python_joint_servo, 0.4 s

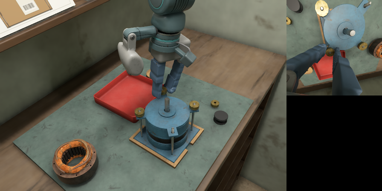R joints 33 36 97 11 45 5, 535 -294 120, 10 9 -99, 71 69 14, 24. Torso joints 248. Camera 412 180 545, 25 -71 -66, -96 -28 -6
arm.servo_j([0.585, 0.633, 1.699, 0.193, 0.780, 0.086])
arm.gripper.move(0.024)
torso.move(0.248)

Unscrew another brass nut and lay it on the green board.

arm.servo_j([0.574, 0.674, 1.623, 0.126, 0.931, -0.794])
arm.gripper.move(0.000)
